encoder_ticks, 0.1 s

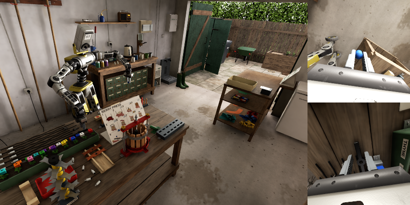R joints 50 82 -87 74 96 -53 -68, 326 -573 808, 1 0 -100, 85 -53 0, 35. L joints 87 58 -107 95 -94 71 -65, 451 310 907, 0 0 -100, 97 -23 0, 21. Torso joints 473. Base. Camera 1107 -1576 1743, -14 86 -50, 98 19 6
2614,2977,1062,2885,3140,1444,1273,35,3039,2703,831,3133,984,2853,1311,21,473,0,0,2048

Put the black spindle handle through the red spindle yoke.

2612,2944,1028,2844,3160,1478,1263,35,3039,2703,831,3132,984,2853,1310,0,473,0,0,2048
